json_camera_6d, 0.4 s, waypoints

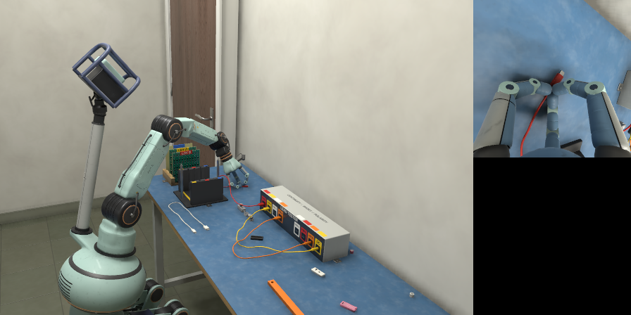R 27 140 2160, 47 87 15, 16 8 -98, 3, tips 0 -10 133, 8 4 133, -8 6 133. Base. Camera 1669, 2 -94 -34
{"arm": {"position": [0.027, 0.140, 2.160], "rotation": [0.870, -0.483, 0.098, 0.157, 0.083, -0.984], "gripper": 0.003, "thumb": [0.000, -0.010, 0.133], "index": [0.008, 0.004, 0.133], "middle": [-0.008, 0.006, 0.133]}, "base": [0.000, 0.000, 0.000]}

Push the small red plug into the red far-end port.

{"arm": {"position": [0.027, 0.143, 2.160], "rotation": [0.871, -0.481, 0.099, 0.158, 0.084, -0.984], "gripper": 0.000, "thumb": [0.000, 0.005, 0.122], "index": [-0.011, -0.006, 0.115], "middle": [0.011, -0.006, 0.115]}, "base": [0.000, 0.000, 0.000]}
